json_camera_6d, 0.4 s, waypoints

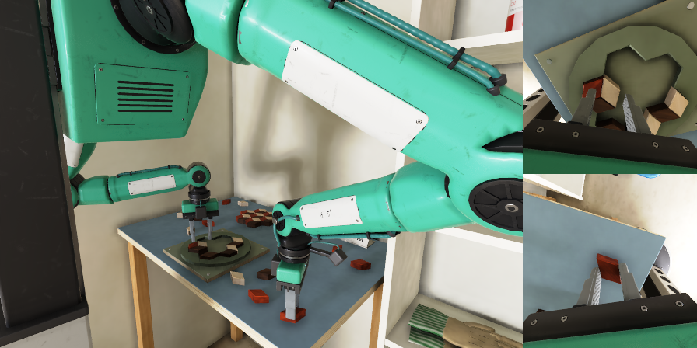R 68 289 618, 0 98 21, -31 21 -93, 28. L -195 204 932, 0 98 22, 96 -6 26, 42. Camera 452, 0 -98 -21
{"right": {"position": [0.068, 0.289, 0.618], "rotation": [0.952, 0.063, -0.299, -0.305, 0.205, -0.930], "gripper": 0.028}, "left": {"position": [-0.195, 0.204, 0.932], "rotation": [-0.268, -0.207, 0.941, 0.964, -0.061, 0.261], "gripper": 0.042}}

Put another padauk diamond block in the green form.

{"right": {"position": [0.015, 0.237, 0.688], "rotation": [1.000, -0.013, 0.028, 0.030, 0.209, -0.977], "gripper": 0.000}, "left": {"position": [-0.237, 0.166, 1.017], "rotation": [-0.579, -0.178, 0.796, 0.815, -0.124, 0.566], "gripper": 0.042}}
